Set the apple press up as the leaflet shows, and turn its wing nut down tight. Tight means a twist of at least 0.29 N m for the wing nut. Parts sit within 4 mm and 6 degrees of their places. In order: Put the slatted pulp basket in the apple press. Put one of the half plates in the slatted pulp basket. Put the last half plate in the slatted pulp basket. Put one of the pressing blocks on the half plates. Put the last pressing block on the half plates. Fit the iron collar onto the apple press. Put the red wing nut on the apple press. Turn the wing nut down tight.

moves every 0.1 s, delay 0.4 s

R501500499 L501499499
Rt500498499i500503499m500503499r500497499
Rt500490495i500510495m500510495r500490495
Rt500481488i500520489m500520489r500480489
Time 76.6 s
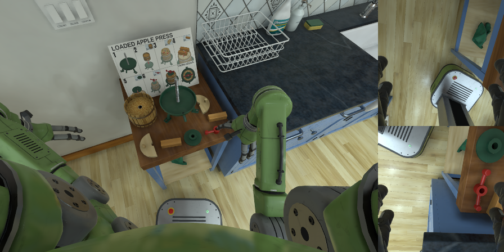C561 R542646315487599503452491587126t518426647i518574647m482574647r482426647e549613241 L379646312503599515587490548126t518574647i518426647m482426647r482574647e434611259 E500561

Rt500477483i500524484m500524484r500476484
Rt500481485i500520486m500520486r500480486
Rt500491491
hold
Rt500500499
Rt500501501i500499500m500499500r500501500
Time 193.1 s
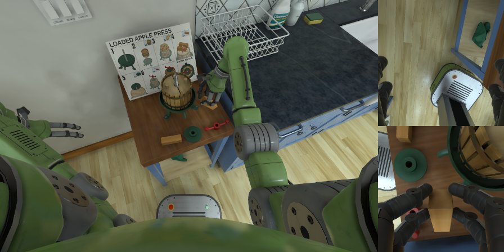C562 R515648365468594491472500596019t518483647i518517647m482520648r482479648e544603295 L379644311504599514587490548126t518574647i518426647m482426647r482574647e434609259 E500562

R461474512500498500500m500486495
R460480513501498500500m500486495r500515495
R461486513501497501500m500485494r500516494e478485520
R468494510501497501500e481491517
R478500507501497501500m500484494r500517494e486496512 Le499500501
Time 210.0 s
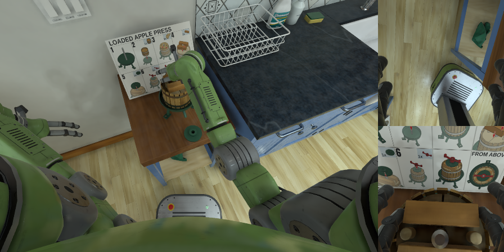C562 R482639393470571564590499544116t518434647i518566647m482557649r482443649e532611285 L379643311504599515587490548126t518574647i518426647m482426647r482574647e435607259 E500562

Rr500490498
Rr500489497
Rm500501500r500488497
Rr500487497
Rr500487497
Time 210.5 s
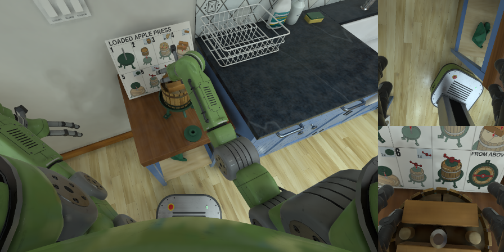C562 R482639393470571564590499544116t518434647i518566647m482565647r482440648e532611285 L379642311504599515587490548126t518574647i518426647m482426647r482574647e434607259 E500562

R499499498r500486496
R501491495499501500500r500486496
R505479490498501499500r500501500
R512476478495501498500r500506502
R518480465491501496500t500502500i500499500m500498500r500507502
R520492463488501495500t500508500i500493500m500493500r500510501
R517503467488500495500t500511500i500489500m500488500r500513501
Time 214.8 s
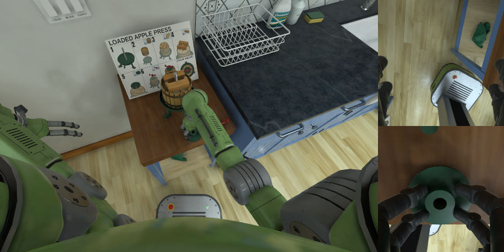C562 R505684341500600501592500539025t518480647i518521646m482521647r482479646e538615270 L379642312504599515587490548126t518574647i518426647m482426647r482574647e434607259 E500562

Rt499518491i500477488m500475487r500523488
Rt499514493i500480490m500478489r500521490
R500498499t498515493i500478489m500476488r500523489
hold
hold
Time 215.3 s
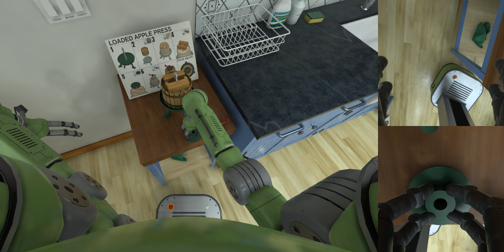C562 R505685341500600501592500539010t520487644i518513644m482514645r482486645e538615270 L379642312504599514587490548126t518574647i518426647m482426647r482574647e434607259 E500562

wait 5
R500486499
R500473500502500501500
R499463501505500502500t498517493i500476488m500474487r500525488
R499456501508500503500t498519491i500472485m500471484r500529485e505493488
R498450501510500505500t498522489i500469483m500467481r500532482
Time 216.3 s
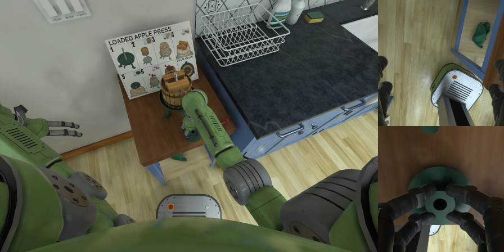C562 R505684340500600501592500539010t520487644i518513644m482514645r482486645e538615270 L379642311504599515587490548126t518574647i518426647m482426647r482574647e434607259 E500562

R498448501511500505500t498523488i500468481m500466480r500534480
R497448502511500505500t498522488i500468481
R497449502511500505500
R497449502511500506500
R497449502511500506500
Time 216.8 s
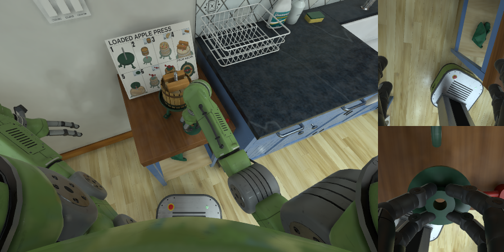C562 R504662342494599515592500539008t520489644i518513644m482513645r482485645e542610263 L379642311504599514587490548126t518574647i518426647m482426647r482574647e434607259 E500562

R497449504510500505500
R496451508508500504500
R492456517505500503500
R488464527500500500500
R485478537494500497500
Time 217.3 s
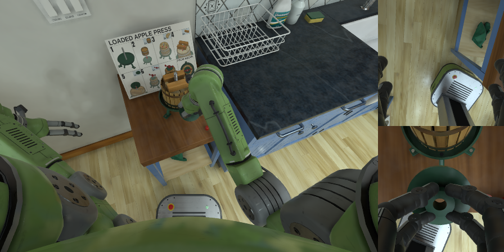C562 R501634344484592535592501539006t521491644i518512644m482513645r482485645e543608259 L379642312504599514587490548126t518574647i518426647m482426647r482574647e434607259 E500562

R483490544489500495500t497521488i500467480m500465479r500536479
R485501543487500494500
R486505540487500493500
R488507536488500493500
R488506532489500495500
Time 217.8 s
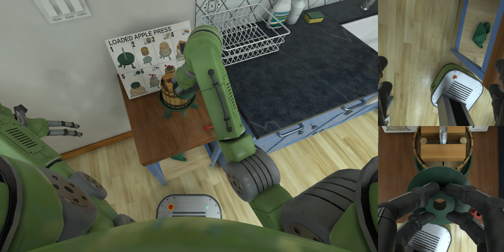C562 R495617359484593534592501539005t521491644i518512644m482513645r482485645e533595281 L379642312503599515587490548126t518574647i518426647m482426647r482574647e434607259 E500562

R490506528490500496500
R493505523492500497500
R495503516495500498500
Re493506514
Re497514505
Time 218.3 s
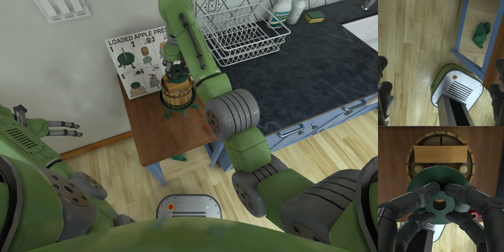C562 R488621379497600509592500539004t521492644i518512644m482513645r482485645e521575307 L379642311503599515587490548126t518574647i518426647m482426647r482574647e435607258 E500562

Re498514503
Re498510504
Re498510504
Re498509504
R501500499
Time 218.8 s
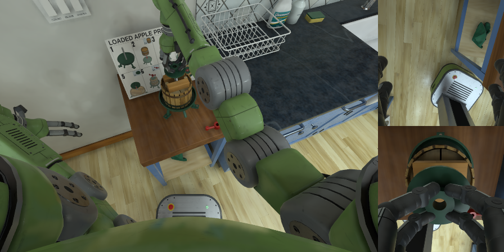C562 R486622384500600502592500539004t521492644i518512644m482513645r482485645e519571313 L379642311504599515587490548126t518574647i518426647m482426647r482574647e435607258 E500562

R502500498
Re498509504
R502497498500500500500
hold
hold
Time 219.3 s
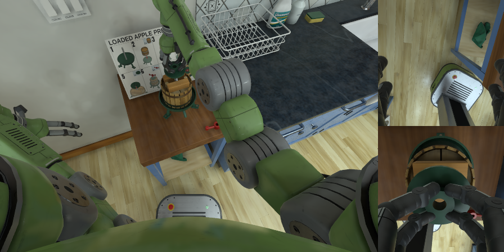C562 R486623384500600502592500539004t521492644i518512644m482513645r482485645e519571313 L379642311504599514587490548126t518574647i518426647m482426647r482574647e435607258 E500562

R501501499499500500500
R501503499497500499500
R502505498
R501506498
R501507498
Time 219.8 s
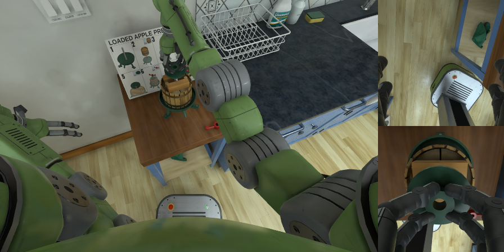C562 R486623385500600502592500539004t521492644i518512644m482513645r482485645e518572314 L379642311504599515587490548126t518574647i518426647m482426647r482574647e435607258 E500562

R501507498
R502509498
R501511498
R501513499
R501513499
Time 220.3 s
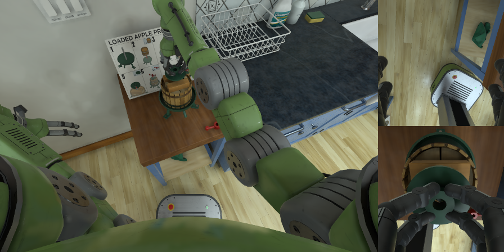C562 R486628384501600499592500539004t521492644i518512644m482513645r482485645e518573315 L379642311504599515587490548126t518574647i518426647m482426647r482574647e435607258 E500562

R502507498
R501501498
hold
hold
R501500498t497520488i500467480
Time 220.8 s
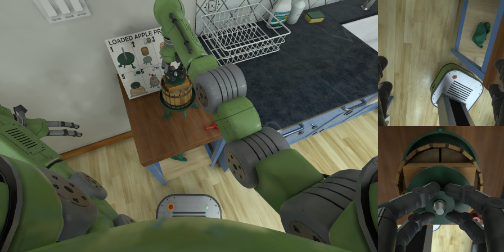C562 R486635385501600499592500539004t521492644i518512644m482513645r482485645e518577315 L379642311504599514587490548126t518574647i518426647m482426647r482574647e435607258 E500562

Rt498515492i500474486m500472484r500529485
Rt498500499i500492497m500491496r500511496
Rt498486503i500509502m500509501r500493501
Rt498483503i500514503m500513502r500489502
Rt497482502i500515502m500514501r500489501
Rt498487501i500512501r500491501
Rt498494500i500509500m500506500
